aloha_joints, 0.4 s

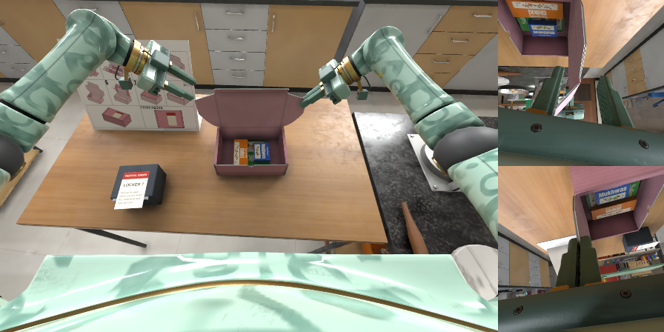R joints 62 29 -46 62 123 -100 -40, 578 -168 985, -1 66 -75, -100 1 2, 2. L joints 63 39 -50 80 122 -86 -44, 569 162 1043, 14 -69 -71, 98 -2 21, 40. Torso joints 383. Base. Head 0 60. Camera 117 0 1403, 50 0 -87, 0 -100 0
[1.099, 0.685, -0.878, 1.392, 2.127, -1.501, -0.768, 0.37, 1.077, 0.513, -0.803, 1.077, 2.143, -1.743, -0.696, 0.02, 0.383, 0.000, 0.000, 0.000, -0.001, 1.052]

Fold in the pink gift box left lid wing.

[1.207, 0.549, -0.963, 1.030, 2.293, -1.732, -0.723, 0.37, 1.075, 0.511, -0.800, 1.070, 2.149, -1.744, -0.702, 0.00, 0.383, 0.000, 0.000, 0.000, -0.003, 1.051]
